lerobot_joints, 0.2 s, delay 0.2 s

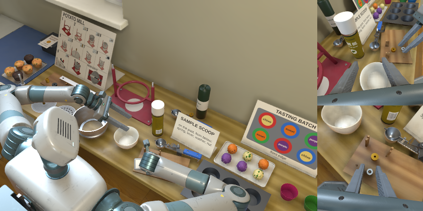R joints 65 31 -91 137 -144 83 66, 464 -14 35, 40 33 -86, 64 -77 0, 32. L joints 48 65 -56 132 -108 47 3, 536 176 141, 40 -65 -64, -85 -53 0, 68. Torso joints 761. Base. Camera -191 -546 1317, 56 41 -72, 60 -80 1
{"right_j1.pos": 64.9, "right_j2.pos": 31.1, "right_j3.pos": -91.3, "right_j4.pos": 137.4, "right_j5.pos": -143.5, "right_j6.pos": 82.8, "right_j7.pos": 66.0, "right_grip.pos": 25, "left_j1.pos": 48.2, "left_j2.pos": 65.3, "left_j3.pos": -55.9, "left_j4.pos": 131.6, "left_j5.pos": -107.8, "left_j6.pos": 47.0, "left_j7.pos": 2.9, "left_grip.pos": 53, "t1.pos": 761.1, "forward.pos": 0.0, "left.pos": 0.0, "turn_left.pos": 0.0}

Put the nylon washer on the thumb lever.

{"right_j1.pos": 65.1, "right_j2.pos": 31.2, "right_j3.pos": -91.3, "right_j4.pos": 137.3, "right_j5.pos": -143.2, "right_j6.pos": 82.4, "right_j7.pos": 65.4, "right_grip.pos": 11, "left_j1.pos": 48.2, "left_j2.pos": 65.3, "left_j3.pos": -55.9, "left_j4.pos": 131.6, "left_j5.pos": -107.8, "left_j6.pos": 47.0, "left_j7.pos": 2.9, "left_grip.pos": 53, "t1.pos": 761.1, "forward.pos": 0.0, "left.pos": 0.1, "turn_left.pos": 0.0}
